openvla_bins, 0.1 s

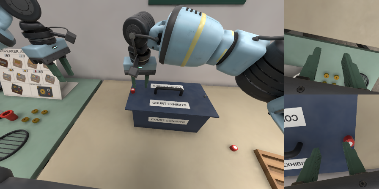R -9 -44 417, -1 62 78, -100 2 -3, 40. L -304 -76 379, 0 73 68, -11 68 -72, 38. Base. Head 6 43. Camera 1304, 0 -73 -68

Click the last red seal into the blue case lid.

146 134 120 125 135 132 92 128 128 128 128 128 128 88 128 128 128 128 128
